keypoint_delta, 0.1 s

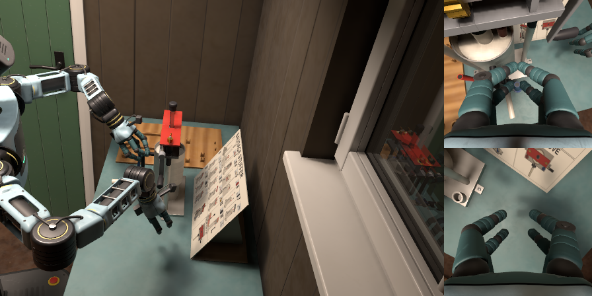R -74 962 939, 28 94 19, 56 0 -83, 34, tips 19 -25 131, 19 25 131, -19 25 131, -19 -25 131. L -167 870 1165, 65 75 -14, -19 -2 -98, 0, tips 19 6 130, 19 -7 130, -19 -12 131, -19 10 131. Base. Camera 1870, 7 57 82, 99 -13 0

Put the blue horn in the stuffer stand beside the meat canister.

R500500500498500504503500497m500500500r500499500 L538526455508493497509492497t500498499i500503499m500505498r500495498 B500500500
